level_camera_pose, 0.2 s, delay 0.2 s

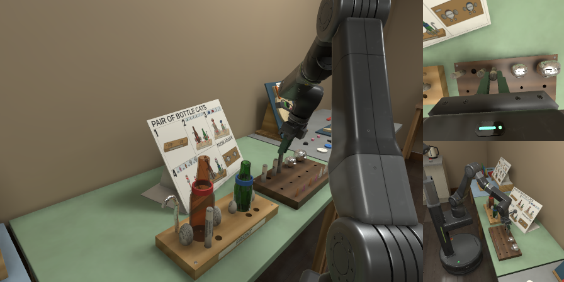R 283 360 896, -20 96 19, 69 0 73, 16. Base. Camera 483, 2 35 94, 100 -5 0
R571590474480596519569500573016 B500500500

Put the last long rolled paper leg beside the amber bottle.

R571587474480596519569500573010
